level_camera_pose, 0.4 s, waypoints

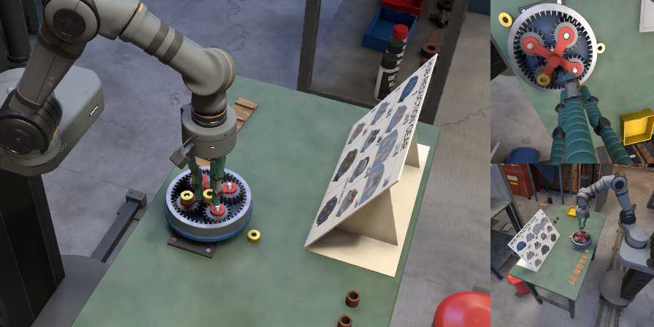R -37 1004 951, 0 100 0, 99 0 14, 26. Base. Camera 1135, 2 70 72, 100 -3 0
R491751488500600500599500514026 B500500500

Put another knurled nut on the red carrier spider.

R499753503500600499568501573020
